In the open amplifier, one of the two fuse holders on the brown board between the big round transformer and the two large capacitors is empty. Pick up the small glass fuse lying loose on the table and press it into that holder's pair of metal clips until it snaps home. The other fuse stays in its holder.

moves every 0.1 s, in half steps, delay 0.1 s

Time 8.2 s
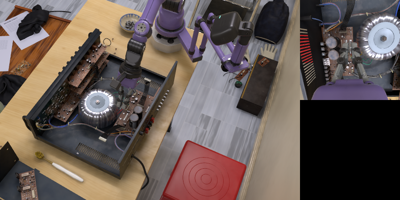C557 R487749405481590460410500543005

R500520500
R500526500500498500500
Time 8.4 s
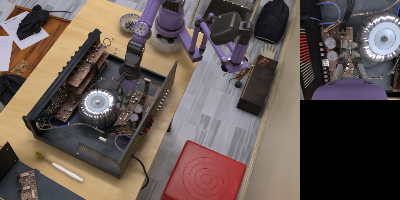C557 R487751405482590460409500542005

R500528500500496500500
R500528500
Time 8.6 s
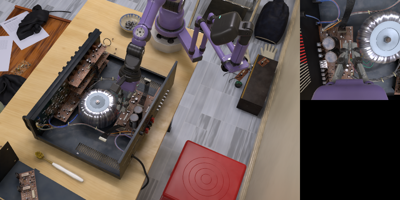C557 R487754405482590460409500541005

R500528500500498500500
R500526500
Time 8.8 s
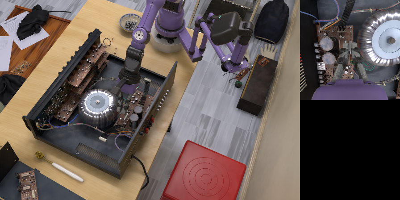C557 R487757405483590460408500540005

R500520500
R500514500
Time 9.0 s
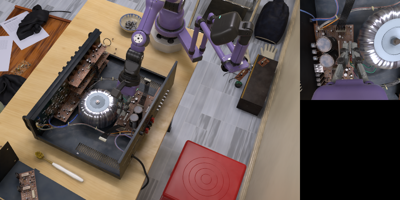C557 R487760405483590460408500540005

R500510500
hold
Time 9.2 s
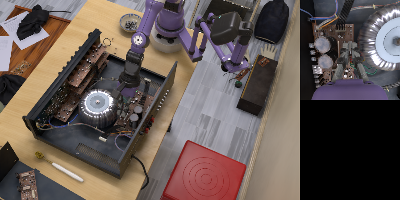C557 R487761405483590460408500540005

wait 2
R500502500
R502504501
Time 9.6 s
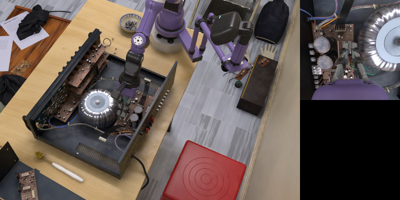C557 R487762405483590460408500540005

R502504501
R500504500500500500510
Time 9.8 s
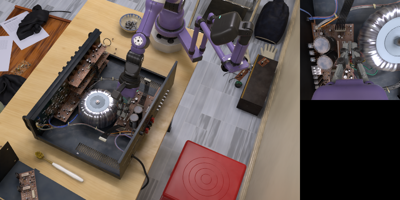C557 R487762405482590460408500540005

R500504500500500500506
hold
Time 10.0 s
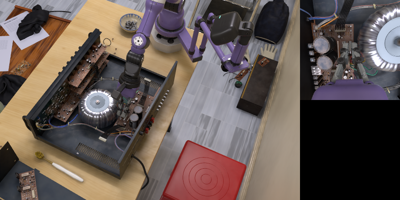C557 R487762405482590459408500540005

hold
hold
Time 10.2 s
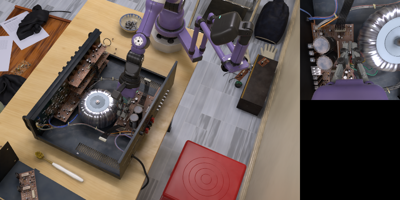C557 R487762405482590459408500540005

hold
R500502500
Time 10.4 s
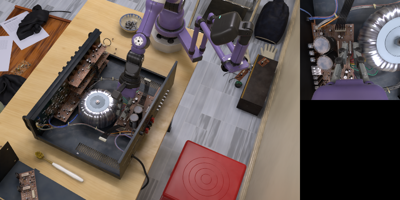C557 R487762405482590459408500540011

R500496500
R499490497501500498488
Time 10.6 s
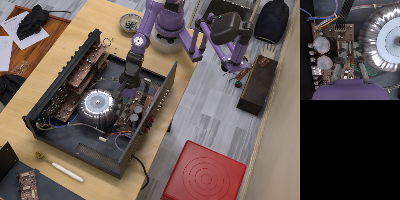C557 R487762405482590460408500540011

R498490496
R499496497500500500500
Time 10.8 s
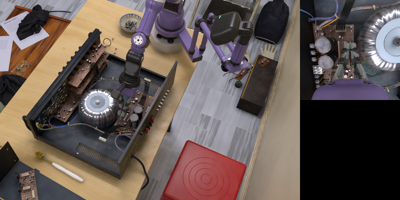C557 R487761404483590460408500540000

hold
hold
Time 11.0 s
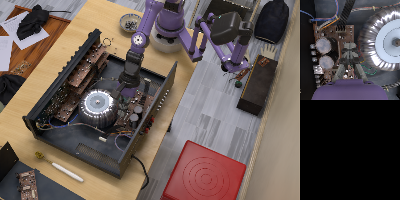C557 R487761404483590460408500540000

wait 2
R500504500
R500506500
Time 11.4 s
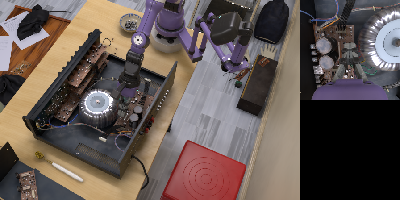C557 R487761404483590460408500540000

R500506500
R500506500
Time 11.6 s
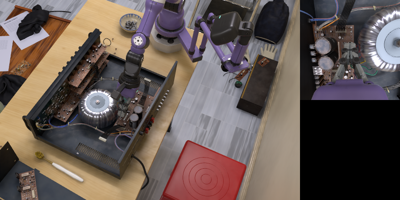C557 R487761404483590460408500540000

R500506500
R500508500
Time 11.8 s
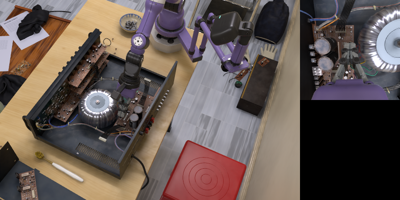C557 R487762404483590460408500540000

R500510500
R500512500
